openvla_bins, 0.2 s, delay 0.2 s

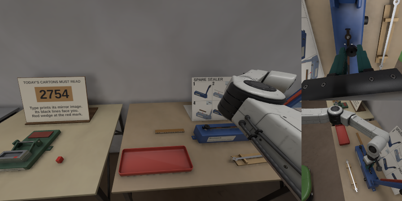R 512 112 528, 0 84 55, 25 53 -81, 25. Base. Camera 506, 0 -84 -54

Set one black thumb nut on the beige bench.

96 137 115 128 181 161 0 128 128 128
